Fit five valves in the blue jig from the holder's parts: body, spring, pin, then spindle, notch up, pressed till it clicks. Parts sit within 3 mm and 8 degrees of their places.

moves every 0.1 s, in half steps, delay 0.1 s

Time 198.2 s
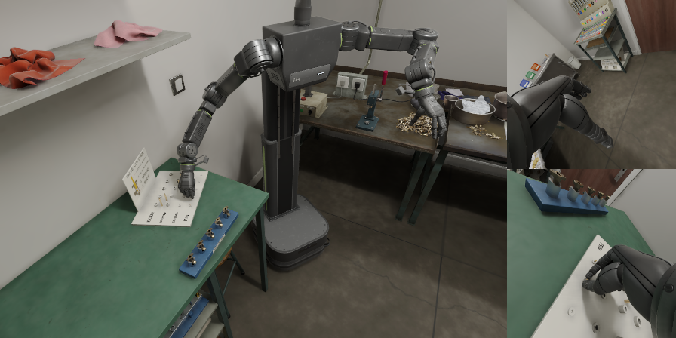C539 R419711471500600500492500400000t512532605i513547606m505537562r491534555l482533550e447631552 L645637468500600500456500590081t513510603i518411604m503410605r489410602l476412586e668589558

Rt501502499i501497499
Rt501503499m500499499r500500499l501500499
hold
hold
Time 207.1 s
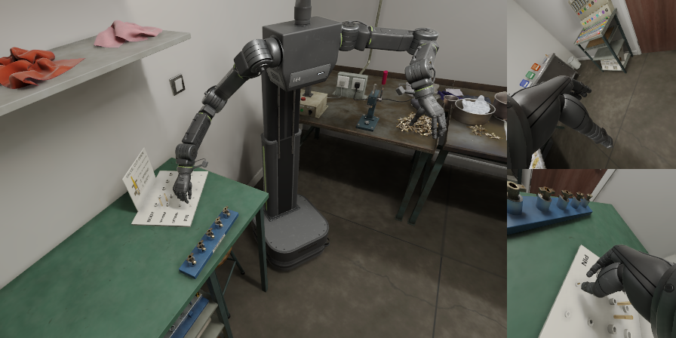C539 R418704458500600500475500403004t512527605i513552606m506536562r491534555l482533550e447634546 L645637468500600500456500590081t513510603i518411604m503410605r489410602l476412586e668589558

R499540502
R499538502
R501526503
R501514503
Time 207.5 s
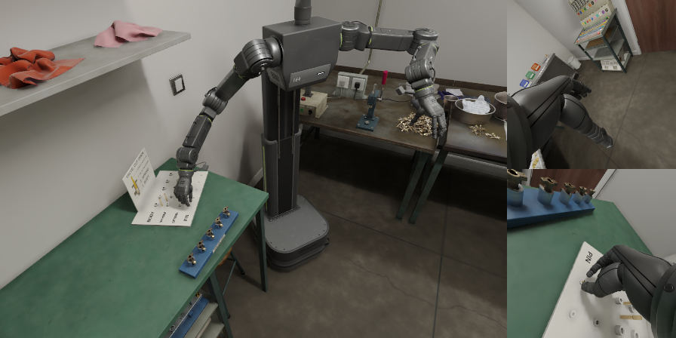C539 R418709458500600500475500403004t512527605i513552606m506536562r491534555l482533550e448636544 L645637468500600500456500590081t513510603i518411604m503410605r489410602l476412586e668589558

hold
hold
hold
hold
hold
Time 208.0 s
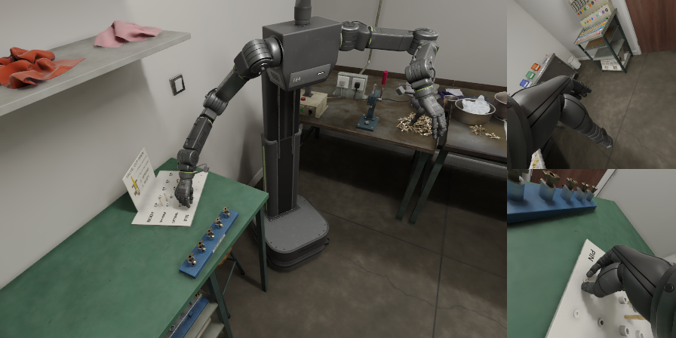C539 R418711458500600500475500403004t512527605i513552606m506536562r491534555l482533550e448636544 L645637468500600500456500590081t513510603i518411604m503410605r489410602l476412586e668589558

R498500499
hold
hold
R499498502
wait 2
Rt500506500i500493500
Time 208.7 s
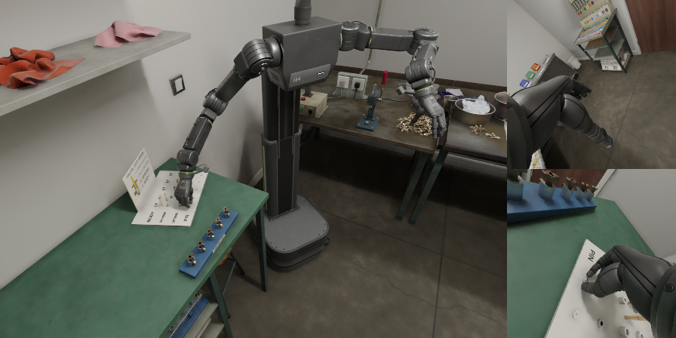C539 R418711458500600500475500403004t512527605i513552606m506536562r491534555l482533550e448636543 L645637468500600500456500590081t513510603i518411604m503410605r489410602l476412586e668589558

hold
Rt500506500i501492499
Rt500506500i501494499
Rt500502499
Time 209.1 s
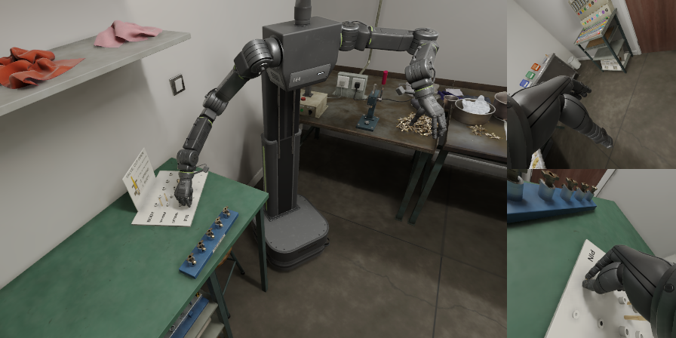C539 R418710458500600500475500403000t512532605i514546606m506536562r491534555l482533550e448636543 L645637468500600500456500590081t513510603i518411604m503410605r489410602l476412586e668589558

Rm500500499r500500499l500500499
hold
Rt501502499
hold
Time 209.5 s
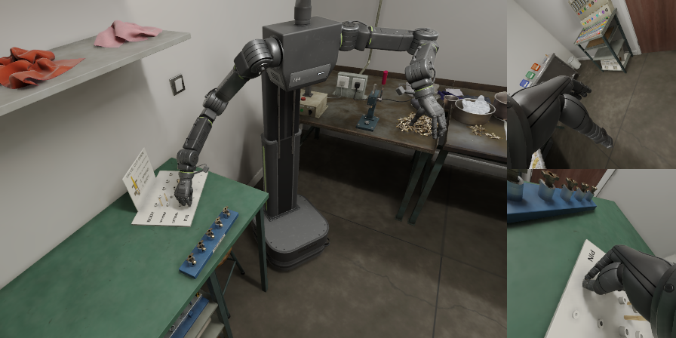C539 R418711458500600500475500403000t512531605i514544606m506536561r491534554l482533549e448636543 L645637468500600500456500590081t513510603i518411604m503410605r489410602l476412586e668589558

hold
R499498502
R499494502
hold
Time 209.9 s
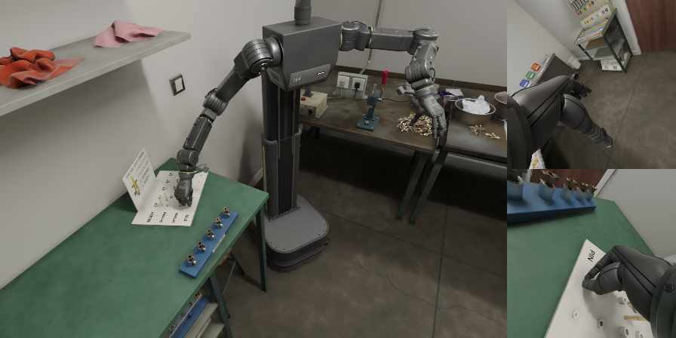C539 R418710458500600500475500403000t513531605i514544606m506536561r491534554l482533549e448636543 L645637468500600500456500590081t513510603i518411604m503410605r489410602l476412586e668589558

hold
hold
hold
R501494503
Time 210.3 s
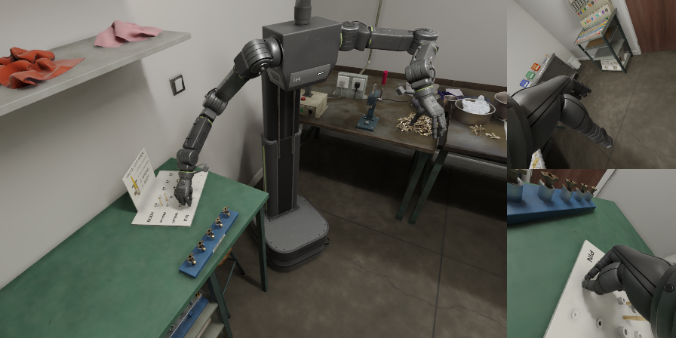C539 R418710458500600500475500403000t513531605i514543606m506536561r491534554l482533549e448636543 L645637468500600500456500590081t513510603i518411604m503410605r489410602l476412586e668589558

R501488503
R500472500
R502458492500498500500
R509444461500492500500
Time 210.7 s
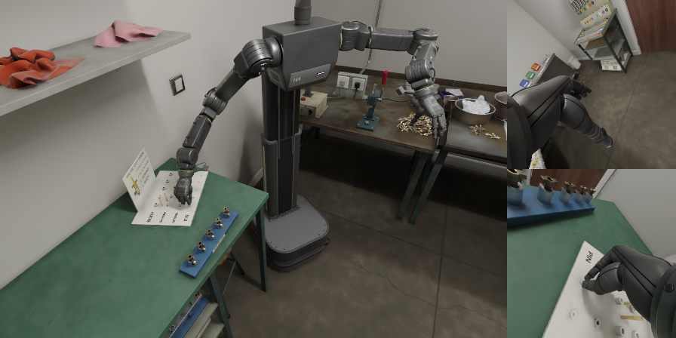C539 R418706457500600500476500403000t513531605i514543606m506536561r491534554l482533549e447635545 L645637468500600500456500590081t513510603i518411604m503410605r489410602l476412586e668589558

R517438427500488500500
R524444394500482500500
R529456374500478500500
R531468361500476500500
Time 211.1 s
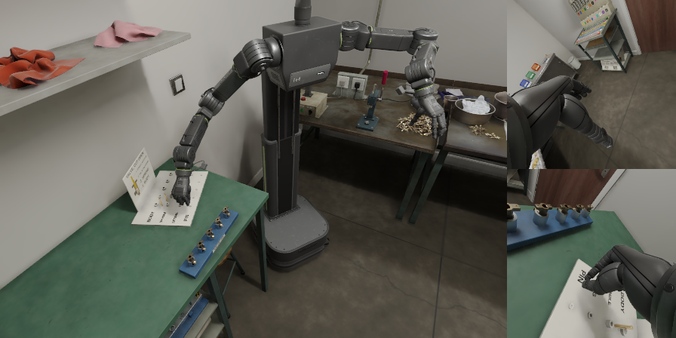C539 R422698443500600500484500401000t513531605i514543606m506536561r491534554l482533549e443634535 L645637469500600500456500590081t513510603i518411604m503410605r489410602l476412586e668589558

R532476357500476500500
R533478355498476499500
R532480357498476499500
R532480357497476501500
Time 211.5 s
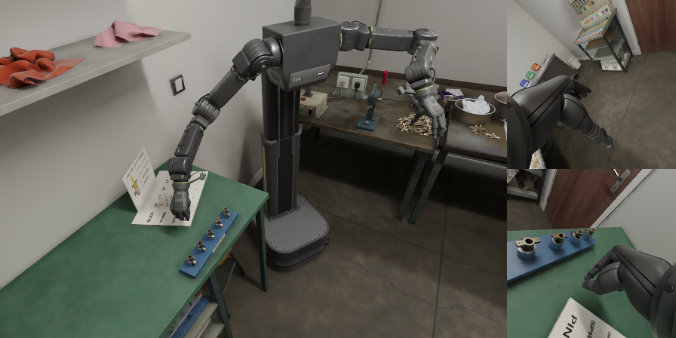C539 R427695420501600501497501400000t513531605i514543606m506536561r491534554l482533549e441633514 L644637468500600500456500590081t513510603i518411604m503410605r489410602l476412586e668589558

R530482356499476502500
R530482356499476502500
R528482364499478502500
R525482385497480501500
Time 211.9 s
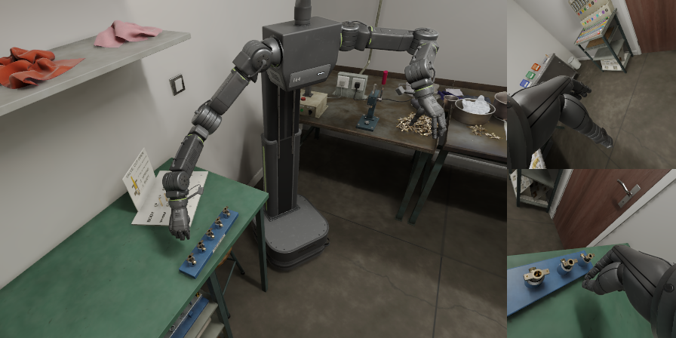C539 R431694398500600501510501401000t513531605i514543606m506536561r491534554l482533549e448629488 L644637468500600500456500590081t513510603i518411604m503410605r489410602l476412586e668589558

R520484412497484501500
R516488447
hold
R506494494
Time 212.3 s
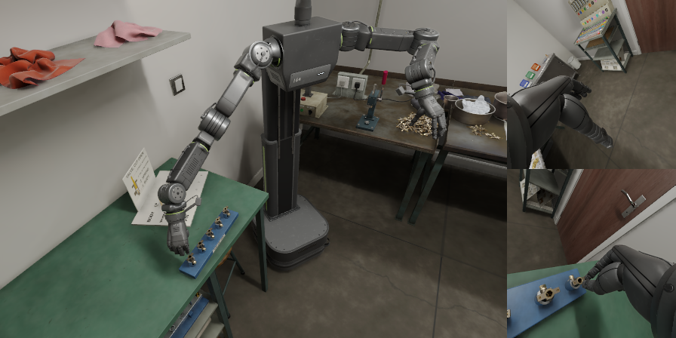C539 R434692386500600500517500401000t513531605i514543606m506536561r491534554l482533549e458622471 L645637468500600500456500590081t513510603i518411604m503410605r489410602l476412586e668589558

hold
hold
hold
hold
hold
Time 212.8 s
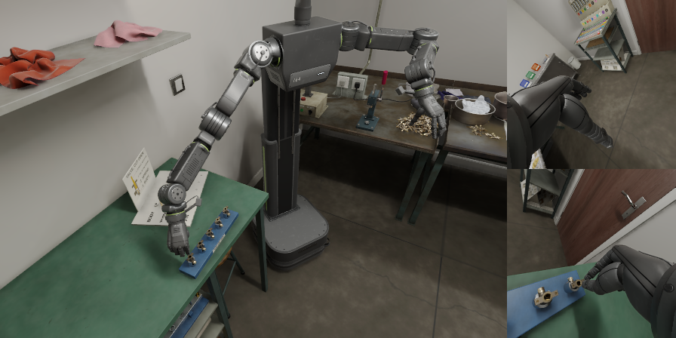C539 R434692386500600500517500401000t513531605i514543606m506536561r491534554l482533549e458621470 L644637468500600500456500590081t513510603i518411604m503410605r489410602l476412586e668589558

R502496504
hold
R501496505
R501496505
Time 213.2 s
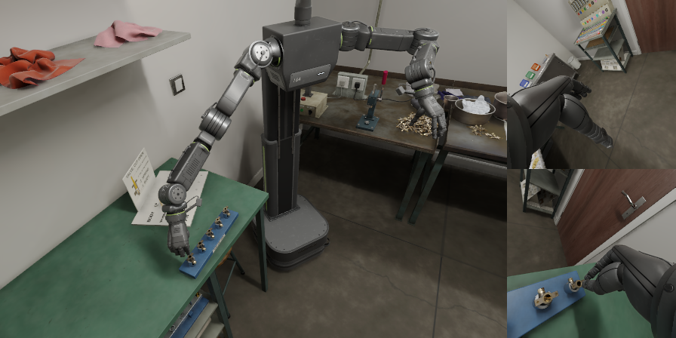C539 R434692386500600500517500401000t513531605i514543606m506536561r491534554l482533549e458622471 L644637468500600500456500590081t513510603i518411604m503410605r489410602l476412586e668589558

hold
hold
hold
hold
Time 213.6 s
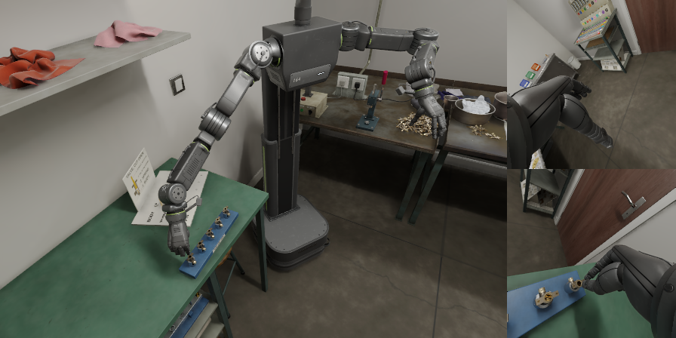C539 R434692386500600500517500401000t513531605i514543606m506536561r491534554l482533549e457622471 L645637468500600500456500590081t513510603i518411604m503410605r489410602l476412586e668589558

R499510502
R501520503e536450442
R507520504e537446440
Re524460458
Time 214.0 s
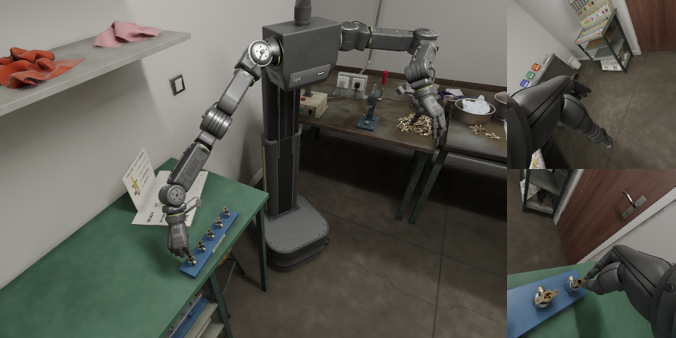C539 R434694386500600499517499401000t513531605i514543606m506536561r491534554l482533549e461617465 L644637468500600500456500590081t513510603i518411604m503410605r489410602l476412586e668589558

hold
R503498506
hold
hold
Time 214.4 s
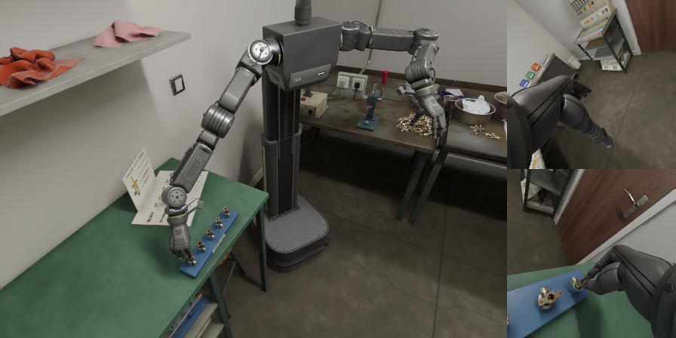C539 R434695386500600500517500401000t513531605i514543606m506536561r491534554l482533549e462614463 L644637468500600500456500590081t513510603i518411604m503410605r489410602l476412586e668589558

hold
hold
R496498502502510501500e480556546
R499498502502520501500
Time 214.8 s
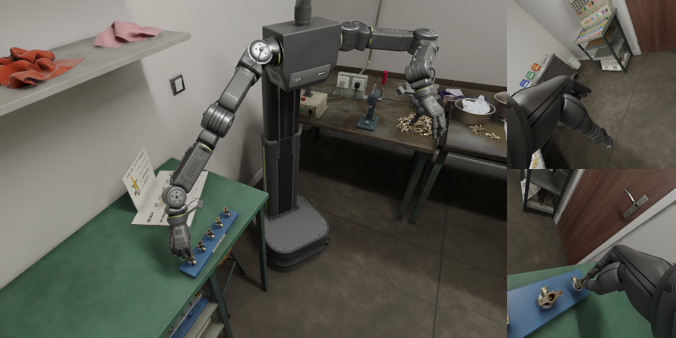C539 R434695386500600500516500401000t513531605i514543606m506536561r491534554l482533549e462615463 L645637468500600500456500590081t513510603i518411604m503410605r489410602l476412586e668589558

R502500504503528499500
R507502504501538498500
R505502503498548499500
R503504502498544499500
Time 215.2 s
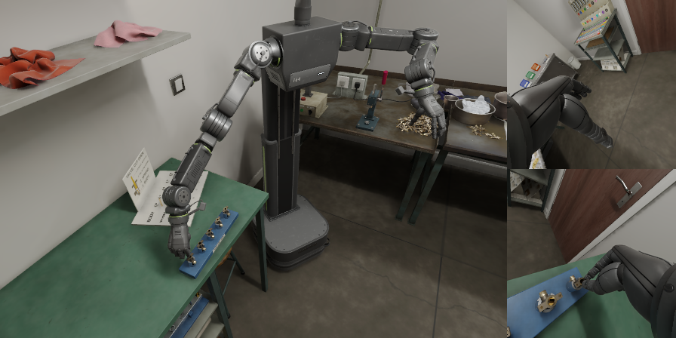C539 R434695386500600502494502400000t513531605i514543606m506536561r491534554l482533549e458625473 L644637468500600500456500590081t513510603i518411604m503410605r489410602l476412586e668589558

R503506502
hold
R501502503
hold
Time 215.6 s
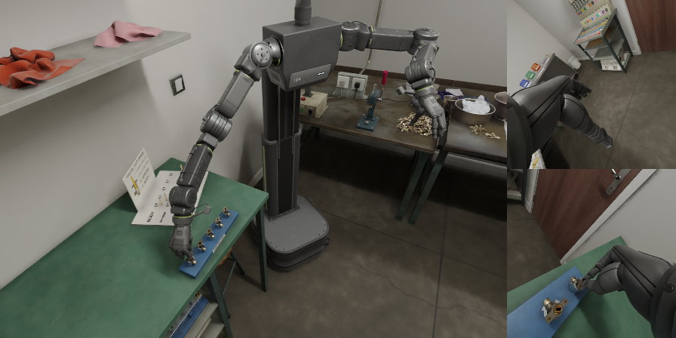C539 R434696386501600501485501401000t513531605i514543606m506536561r491534554l482533549e457626475 L645637468500600500456500590081t513510603i518411604m503410605r489410602l476412586e668589558

hold
hold
R499498502
hold
hold
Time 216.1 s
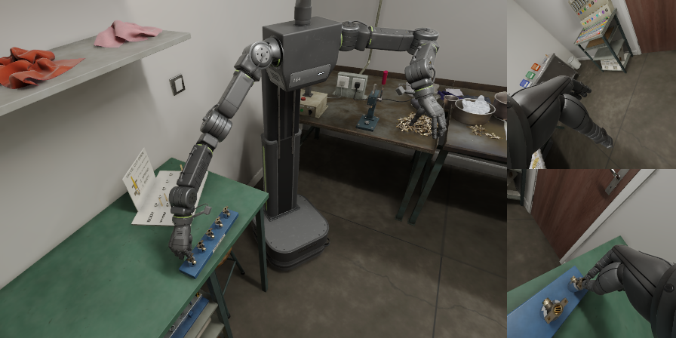C539 R434696386501600501485501401000t513531605i514543606m506536561r491534554l482533549e458626475 L645637468500600500456500590081t513510603i518411604m503410605r489410602l476412586e668589558

Rt500502500i500499500
Rt500501500
Rt500499500i500501500
Ri500501500
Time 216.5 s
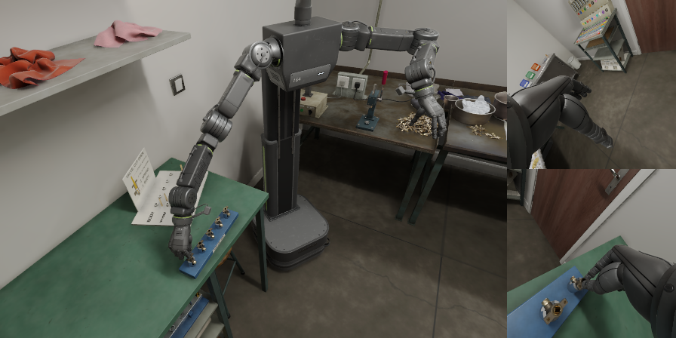C539 R434696386501600501485501401000t512530605i514544606m506536561r491534554l482533549e458626474 L644637468500600500456500590081t513510603i518411604m503410605r489410602l476412586e668589558

Rt500498499i500502500
Rt500497500i499503501
Rt500494500i499507500
Rt500497500m500500501r500500501l500500501
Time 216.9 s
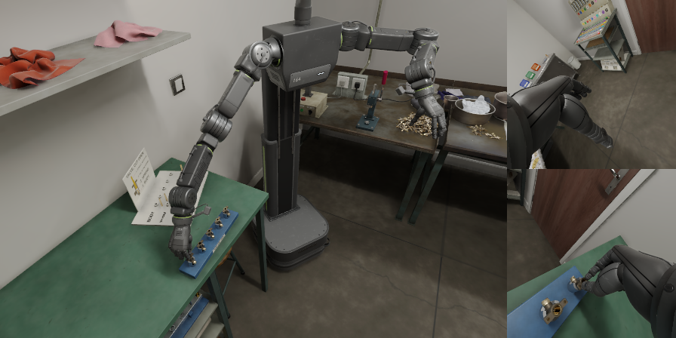C539 R434696386501600501485501401002t512527605i513547606m506536561r491534554l482533549e458626474 L645637468500600500456500590081t513510603i518411604m503410605r489410602l476412586e668589558

Rt501500500
hold
Rt500501500
Rl501500500
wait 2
R500476504
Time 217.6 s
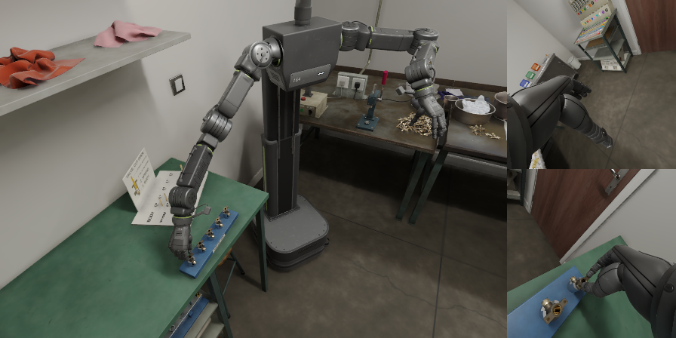C539 R434696386501600501485501401004t513527605i513551606m506536562r491534555l482533550e458626474 L645637468500600500456500590081t513510603i518411604m503410605r489410602l476412586e668589558

R497454512t500498500i500502500
R490440538499502502500i500503500
R481440572
R474450605500502500500
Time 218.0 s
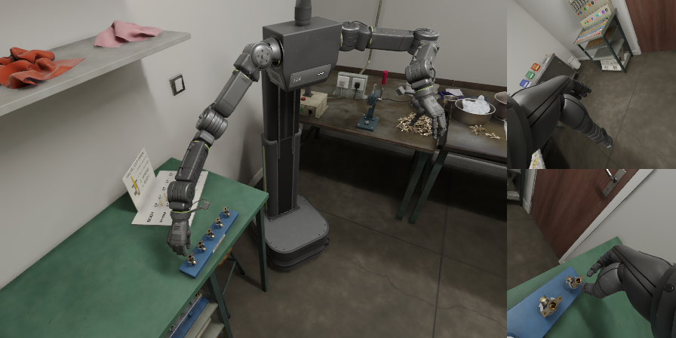C539 R431688392499600500484500401008t512525605i513554606m506536562r491534555l482533550e449627484 L645637468500600500456500590081t513510603i518411604m503410605r489410602l476412586e668589558

R469462625e416492634
R468476636501502498500e430492638
R465484641
R461490644500502500500
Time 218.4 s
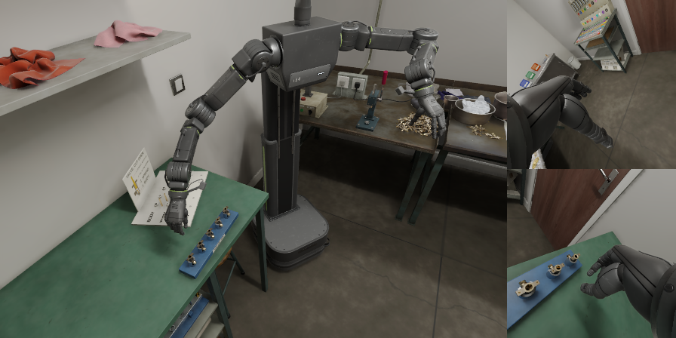C539 R427685409500600500483500401008t512525605i513554606m506536562r491534555l482533550e437626505 L644637468500600500456500590081t513510603i518411604m503410605r489410602l476412586e668589558

R459492645500502500500
R458494646500504500500
R458496646
R458498646
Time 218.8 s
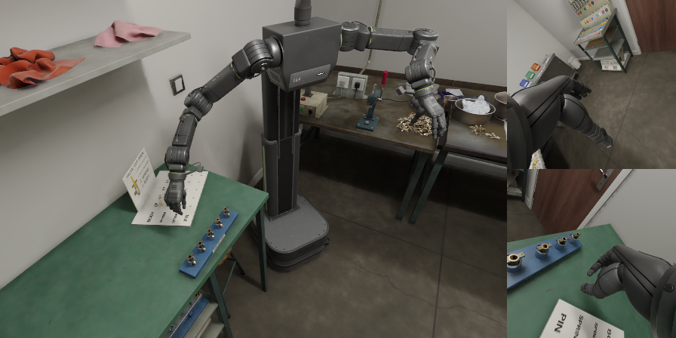C539 R421684434500600500481500402008t512525605i513554606m506536562r491534555l482533550e434624527 L644637468500600500456500590081t513510603i518411604m503410605r489410602l476412586e668589558

R456498645500504500500e524498627
R458498646e549520623
R458500646e568532615
R459502647502502501500e573532606
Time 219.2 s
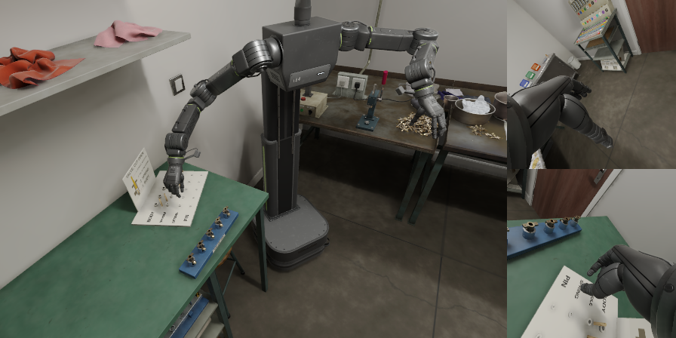C539 R415684454500600500480500402008t512525605i513554606m506536562r491534555l482533550e440626547 L645637468500600500456500590081t513510603i518411604m503410605r489410602l476412586e668589558

R460502646502504501500e572524595
R460502646e573520586
R461502644e565506579
R461506644500502500500
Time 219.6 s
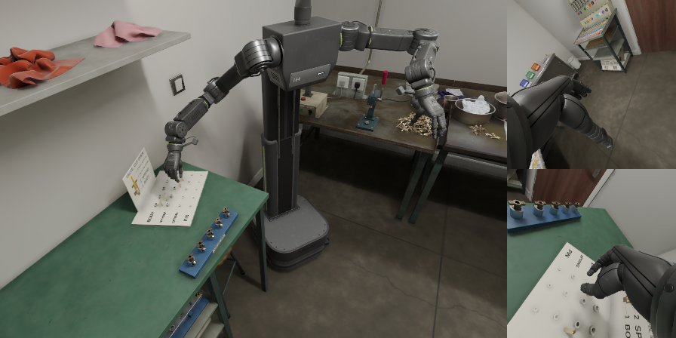C539 R409684476500600500478500402008t512525605i513554606m506536562r491534555l482533550e451629561 L645637468500600500456500590081t513510603i518411604m503410605r489410602l476412586e668589558

R460508643500502500500
R460510643500504500500
R460514643
R461522637
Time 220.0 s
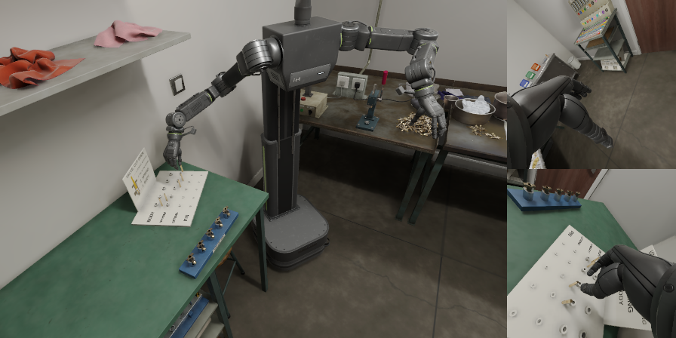C539 R403686499500600500477500403008t512525605i513554606m506536562r491534555l482533550e458626571 L645637469500600500456500590081t513510603i518411604m503410605r489410602l476412586e668589558

R464534627500502500500
R473542595
R482546563502502501500
R491536532
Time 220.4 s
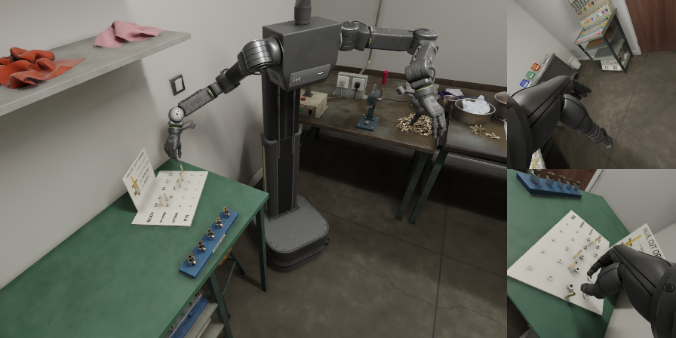C539 R398692515500600500476500403008t512525605i513554606m506536562r491534555l482533550e461625574 L645637469500600500456500590081t513510603i518411604m503410605r489410602l476412586e668589558

hold
hold
hold
hold
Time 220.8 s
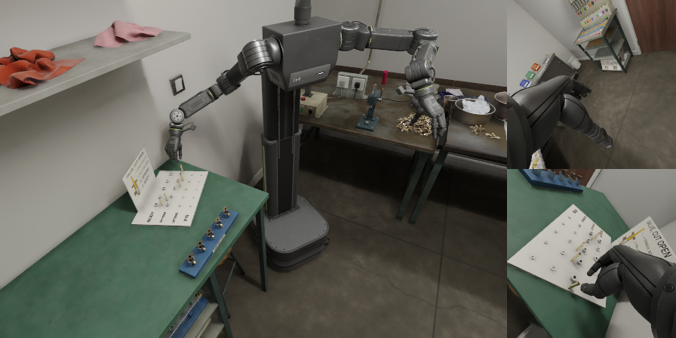C539 R398694517500600500476500403008t512525605i513554606m506536562r491534555l482533550e462626574 L645637469500600500456500590081t513510603i518411604m503410605r489410602l476412586e668589558

hold
hold
hold
R498500499
R497502498
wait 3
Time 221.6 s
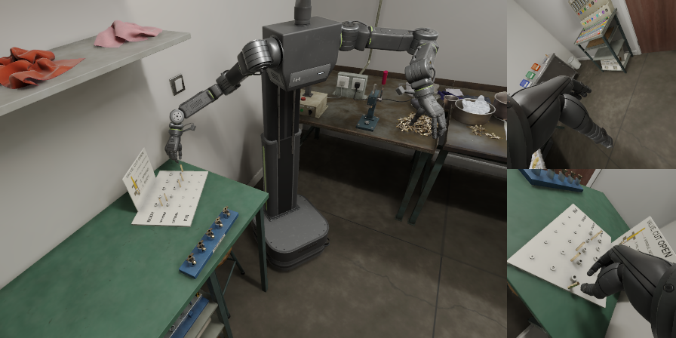C539 R397695517500600500476500403008t512525605i513554606m506536562r491534555l482533550e461626573 L645637469500600500456500590081t513510603i518411604m503410605r489410602l476412586e668589558

hold
R502516501
R503532502
R503544502
R502546501
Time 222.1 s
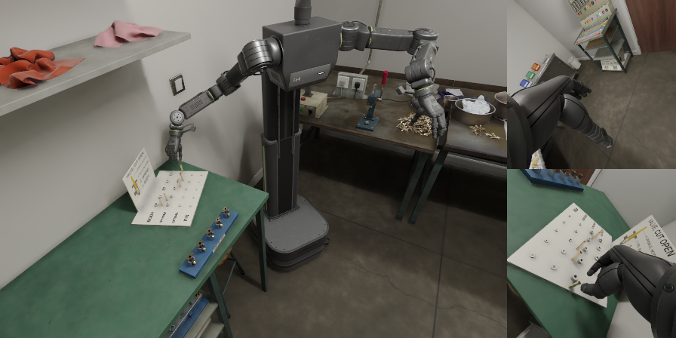C539 R398697517500600500476500403008t512525605i513554606m506536562r491534555l482533550e462628572 L645637469500600500456500590081t513510603i518411604m503410605r489410602l476412586e668589558

R500544500
R500540500t500504500i500496500
R500530500t500506500i500494500
Rt500506500i500494500
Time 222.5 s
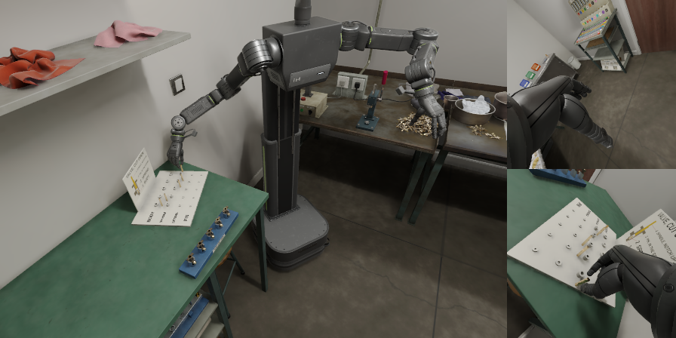C539 R398704517500600500476500403005t512526605i513553606m506536562r491534555l482533550e462631569 L645637469500600500456500590081t513510603i518411604m503410605r489410602l476412586e668589558

R500508500t500505500i501493500
Rt500505500i501494500
Rt500502499i500496499
Rt501506497i501494497m500500499r500500499l500500499
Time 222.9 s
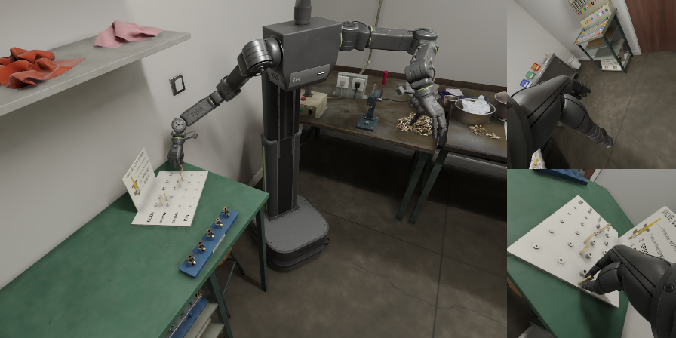C539 R398706517500600500476500403000t512531605i513547607m506536562r491534555l482533550e461632568 L645637469500600500456500590081t513510603i518411604m503410605r489410602l476412586e668589558

Ri501494497m500500497r500500497l500500498
Rt501507498i501497498
Ri500498498m500500497l501500498
R501490503i500498498m500500498r500500498l501501498
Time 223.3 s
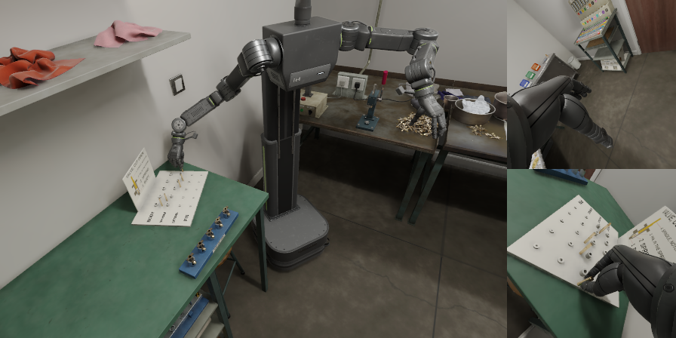C539 R398706517500600500476500403000t512529605i514544606m506536559r491534553l482533548e461632568 L645637469500600500456500590081t513510603i518411604m503410605r489410602l476412586e668589558

R501482503
hold
R500488500i500498498m500501499r500501499l500500499
hold
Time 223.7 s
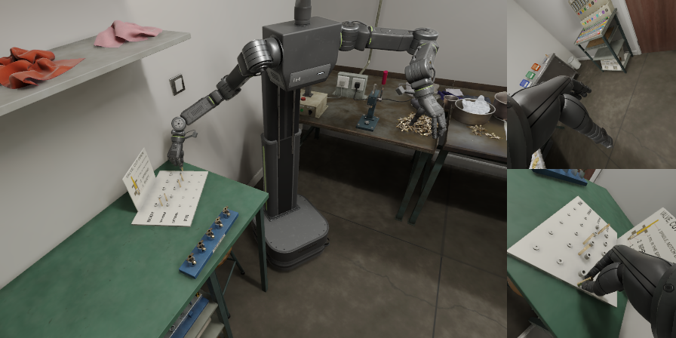C539 R398704517500600501476500403000t512529605i514544606m506536558r492534551l482534546e462631569 L645637469500600500456500590081t513510603i518411604m503410605r489410602l476412586e668589558

R500498500
hold
hold
R507480492498500499500
R517458478
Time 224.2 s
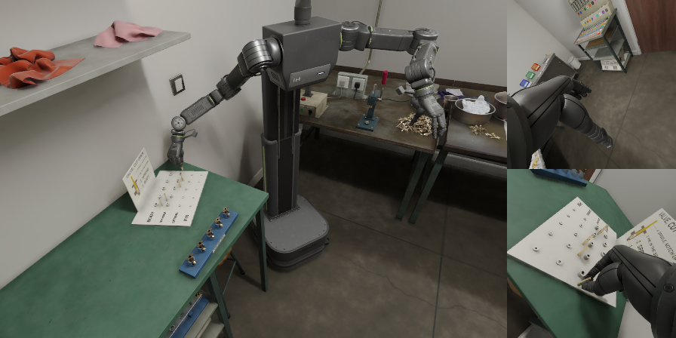C539 R398703517500600500476500403000t512529605i514544606m506537557r492535551l482534546e462630570 L645637469500600500456500590081t513510603i518411604m503410605r489410602l476412586e668589558

R540444451
R562440425497500501500
R579446402
R588456391e521512503
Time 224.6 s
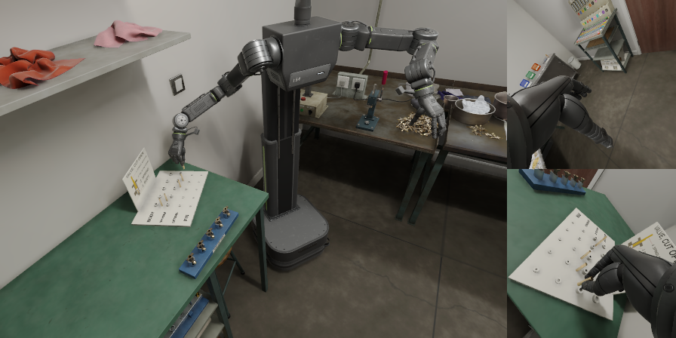C539 R406694507499600500476500403000t512529605i514544606m506537557r492535551l482534546e464628574 L645637469500600500456500590081t513510603i518411604m503410605r489410602l476412586e668589558

R592464384496500500500
R596470382496500500500
R596474382495500501500t502508498i500498499
R596476382
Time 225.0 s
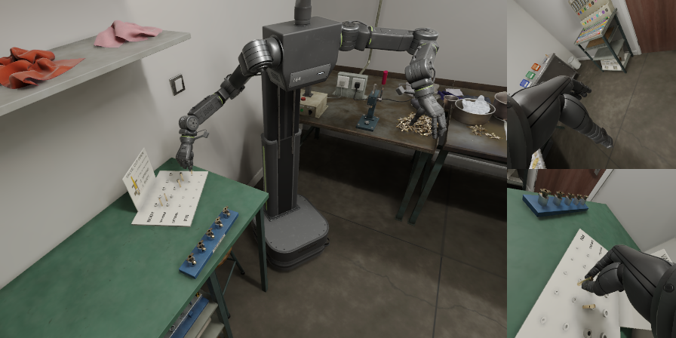C539 R420689488499600498476498403000t512529605i514544606m506537557r492535551l482534546e467633571 L645637469500600500456500590081t513510603i518411604m503410605r489410602l476412586e668589558

R596476382495500501500
R594476381497500501500
R594478376504500498500e490550421
R593480374512500495500e453532406
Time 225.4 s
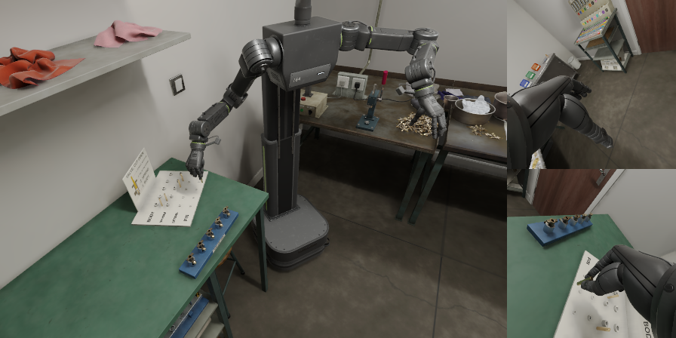C539 R435686469498600498476497403000t513529605i514544606m506537557r492535551l482534546e469641561 L645637469500600500456500590081t513510603i518411604m503410605r489410602l476412586e668589558

R592484373519500495500e423516389
R591490374524500495500e431516368
R588502375524500495500e441514353
R584512382524500495500e444502348
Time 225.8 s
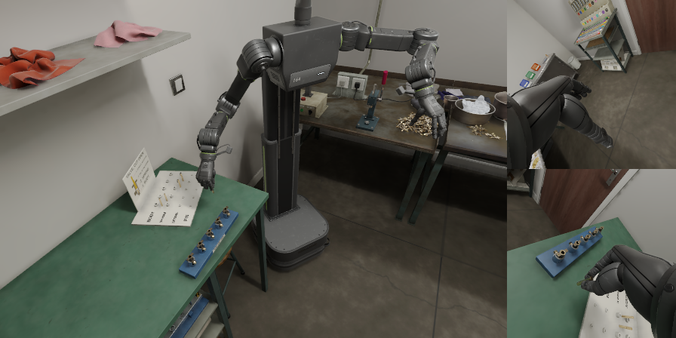C539 R450685449502600509476509403000t513529605i514545606m506537557r492535551l482534546e459645542 L645637468500600500456500590081t513510603i518411604m503410605r489410602l476412586e668589558

R565528406524500495500e445486367
R541536436524500495500e453478392
R519532467518500497500e470482432
Re484488463
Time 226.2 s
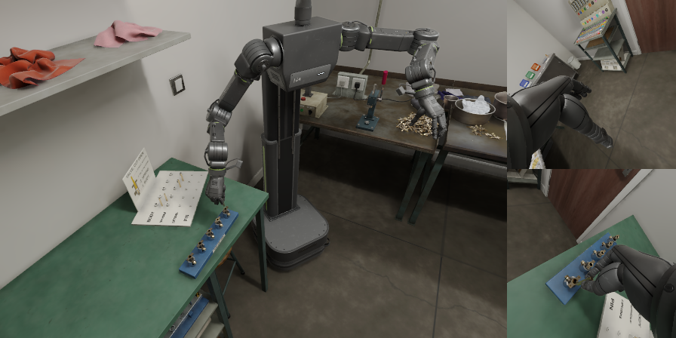C539 R459690437504597522477522405000t513529605i514545606m506537557r492535551l482534546e451643524 L645637468500600500456500590081t513510603i518411604m503410605r489410602l476412586e668589558

hold
hold
hold
hold
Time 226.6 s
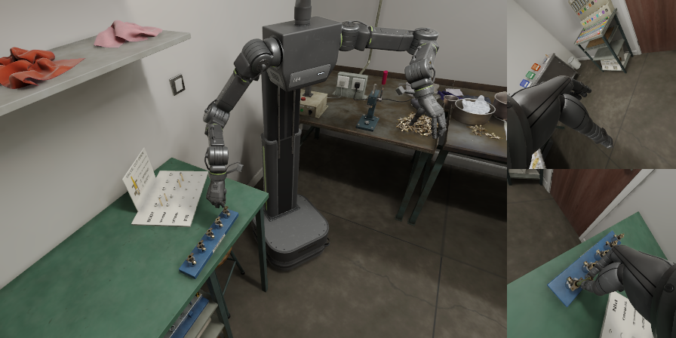C539 R459691436504597524477524406000t513529605i514545606m506537557r492535551l482534546e450642522 L645637468500600500456500590081t513510603i518411604m503410605r489410602l476412586e668589558

R499500502501500498500
R498504499506500497500e493494484
R498506496512502495500e485488473
R498508496
R498508499e481484480
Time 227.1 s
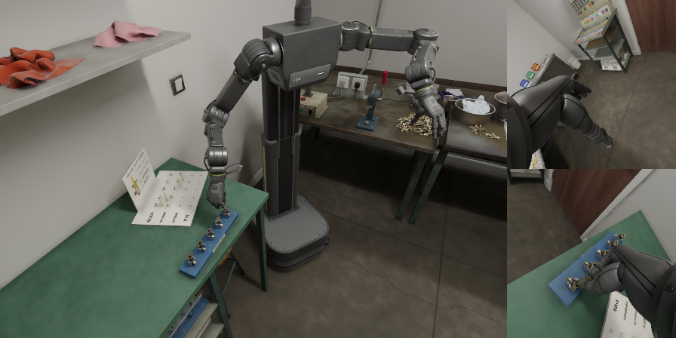C539 R459691436506596527477528407000t513529605i514545606m506537557r492535551l482534546e449641520 L645637468500600500456500590081t513510603i518411604m503410605r489410602l476412586e668589558

R498506499503500499500e480482486
R498504499500500500500e477480492
R500500504486500504500e479482516
R502498513471500506500
